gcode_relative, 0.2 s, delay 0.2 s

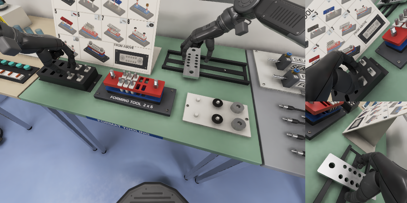R 627 -173 42, 0 0 -100, 28 96 0, 72, tips 15 3 124, 24 90 125, 6 90 125, -10 40 66, -22 39 60. L 521 284 83, 6 -4 -100, -85 53 -8, 18, tips 15 -30 125, 24 -64 126, 7 -63 125, -10 -40 66, -22 -39 60. Camera 160 1 397, 58 0 -81, 0 -100 0

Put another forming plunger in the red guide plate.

T2 G91 G1 X0.1 Y0.8 Z-1.7 A0.0 B0.0 C0.0 S18.4
